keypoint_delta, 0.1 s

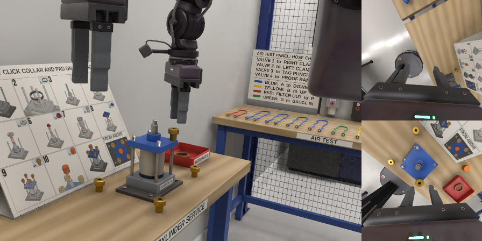R 9 185 892, 0 100 0, -34 0 94, 38. L -117 66 520, 0 100 0, -54 0 84, 62. Base. Camera 358, 2 21 98, 100 -8 0

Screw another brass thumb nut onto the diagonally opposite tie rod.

R513510518519501511481501489 L500500500 B500500500
